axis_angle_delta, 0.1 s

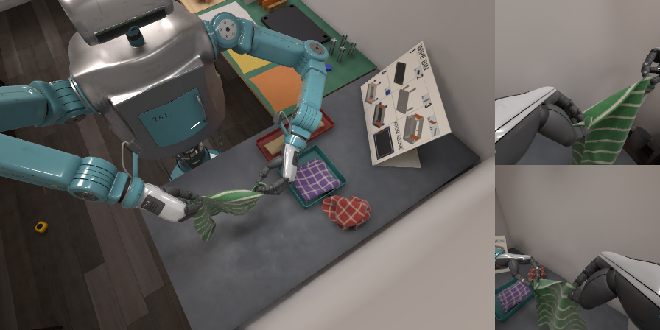R 465 -63 1177, -12 56 -82, 98 21 1, 0, tips 15 40 123, 17 54 124, 7 45 63. L 474 113 1066, -17 -83 -53, -98 20 0, 9, tips 15 -35 124, 21 -60 125, 4 -60 125. Base. Camera 719 -42 1781, -40 19 -90, 52 86 -5

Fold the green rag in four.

right position: 0.0 0.0 0.0; thumb: 0.2 2.2 -1.0; index: 0.4 -2.1 -1.0; middle: 0.0 0.0 0.0
left position: 0.1 0.2 -0.6; rotation: -1.00 0.00 0.00 1.5; gripper: 2.2; thumb: 0.0 0.9 0.0; index: 0.0 -0.7 0.0; middle: 0.0 -0.7 0.0
base: 0.0 0.0 0.0
